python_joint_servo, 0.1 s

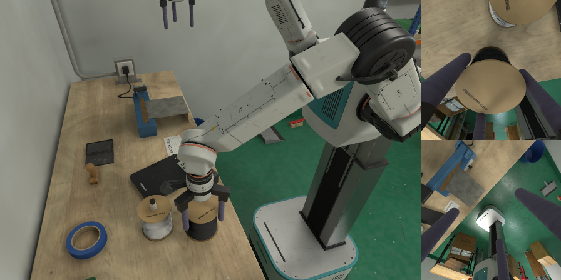R joints 147 0 -56 73 60 -106 -20, 537 -574 409, 0 0 -100, 0 -100 0, 116. L joints 138 11 11 91 -5 -59 30, 653 233 119, -1 0 -100, 0 -100 0, 98. Torso joints 764. Camera 766 691 768, -23 -75 -63, -96 29 0
right.servo_j([2.573, 0.005, -0.984, 1.279, 1.050, -1.846, -0.343])
right.gripper.move(0.116)
left.servo_j([2.407, 0.189, 0.198, 1.586, -0.080, -1.024, 0.529])
left.gripper.move(0.098)
torso.move(0.764)

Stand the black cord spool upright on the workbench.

right.servo_j([2.573, 0.004, -0.984, 1.280, 1.049, -1.845, -0.343])
left.servo_j([2.362, 0.248, 0.165, 1.496, -0.087, -1.067, 0.467])
left.gripper.move(0.093)
